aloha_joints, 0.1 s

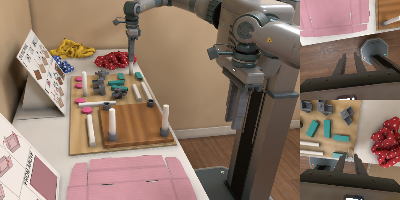R joints 99 79 -104 124 -92 84 -133, 448 -439 107, 1 0 -100, -3 -100 0, 32. L joints 86 95 -66 141 105 -102 46, 313 448 221, 0 0 -100, -2 -100 0, 31. Torso joints 692. Base. Camera 714 1100 640, -21 -87 -45, -97 22 4
[1.497, 1.652, -1.153, 2.453, 1.841, -1.780, 0.811, 0.24, 1.732, 1.374, -1.819, 2.166, -1.603, 1.472, -2.321, 0.25, 0.692, 0.000, 0.000, 0.000]

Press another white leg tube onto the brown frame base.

[1.497, 1.652, -1.153, 2.453, 1.841, -1.780, 0.811, 0.24, 1.732, 1.374, -1.819, 2.166, -1.602, 1.473, -2.321, 0.00, 0.692, 0.000, 0.000, 0.000]
